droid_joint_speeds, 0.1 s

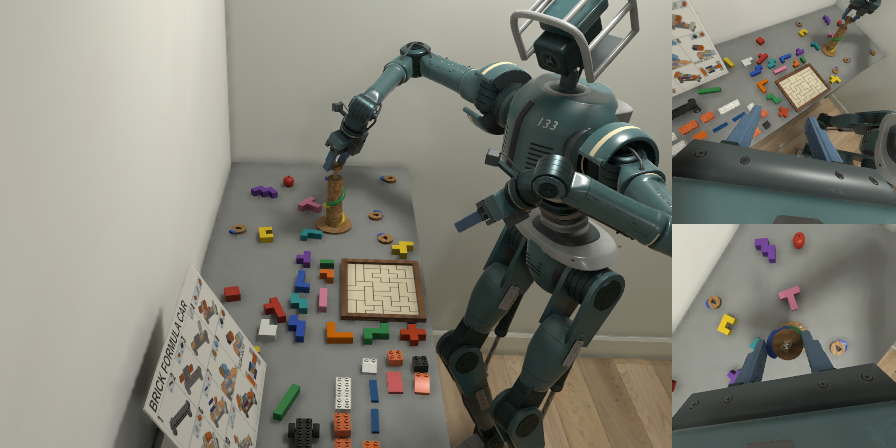R joints 103 82 -113 120 -118 88 108, 390 -453 201, 16 -41 -90, -93 -37 0, 49. L joints 80 77 -57 114 -59 73 -31, 419 235 394, 24 -66 -71, -94 -34 0, 62. Torso joints 438. Base. Camera 1231 1304 1135, -38 -78 -50, -91 42 3

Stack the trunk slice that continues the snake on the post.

[-0.20, -0.09, -0.09, -0.06, -0.14, -0.21, 0.15, 0.62, 0.00, 0.00, 0.00, 0.00, 0.00, 0.00, 0.00, 0.44, 0.000, 0.000, 0.000, 0.00]
